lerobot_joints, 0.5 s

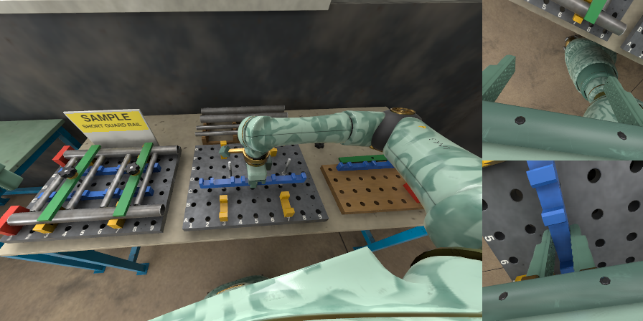R joints 80 37 -88 116 107 -108 34, 406 -131 71, 2 -1 -100, 98 -19 2, 20. L joints 170 66 -141 123 -97 115 -172, 348 333 326, 0 -1 -100, 0 -100 1, 110. Torso joints 335. Base. Head -15 51. Camera 142 -19 523, 61 -16 -77, -26 -97 0
{"right_j1.pos": 79.9, "right_j2.pos": 37.2, "right_j3.pos": -87.9, "right_j4.pos": 116.2, "right_j5.pos": 107.3, "right_j6.pos": -107.8, "right_j7.pos": 34.5, "right_grip.pos": 18, "left_j1.pos": 169.5, "left_j2.pos": 66.1, "left_j3.pos": -140.5, "left_j4.pos": 122.6, "left_j5.pos": -97.5, "left_j6.pos": 114.5, "left_j7.pos": -172.4, "left_grip.pos": 100, "t1.pos": 334.6, "forward.pos": 0.0, "left.pos": 0.0, "turn_left.pos": 0.0, "pan.pos": -15.0, "tilt.pos": 50.6}

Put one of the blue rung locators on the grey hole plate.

{"right_j1.pos": 79.1, "right_j2.pos": 37.1, "right_j3.pos": -87.8, "right_j4.pos": 115.9, "right_j5.pos": 106.3, "right_j6.pos": -107.2, "right_j7.pos": 34.0, "right_grip.pos": 0, "left_j1.pos": 169.6, "left_j2.pos": 66.2, "left_j3.pos": -140.5, "left_j4.pos": 122.7, "left_j5.pos": -97.5, "left_j6.pos": 114.5, "left_j7.pos": -172.4, "left_grip.pos": 100, "t1.pos": 334.7, "forward.pos": 0.1, "left.pos": 0.2, "turn_left.pos": 0.0, "pan.pos": -14.9, "tilt.pos": 50.6}
